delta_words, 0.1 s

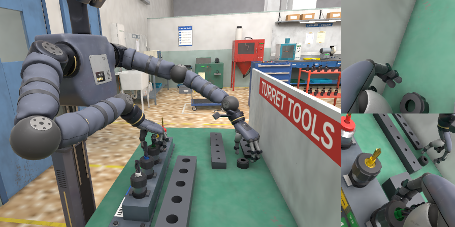R -79 375 781, 0 100 0, 92 0 40, 43, tips 16 16 125, 24 74 126, 7 75 126, -11 43 56, -22 41 51. L 293 442 828, 0 100 0, -56 0 83, 66, tips 15 -6 124, 23 -87 126, 6 -87 126, -10 -40 66, -22 -39 59. Base. Camera 494, -1 29 96, 100 4 0

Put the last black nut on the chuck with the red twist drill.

R down 1 near 1 ccw 2 open 2t500498500i500502500m500502500r500500500l500500500 L right 0 close 1t500500500i500500500m500500500r500500500l501499499 B500500500
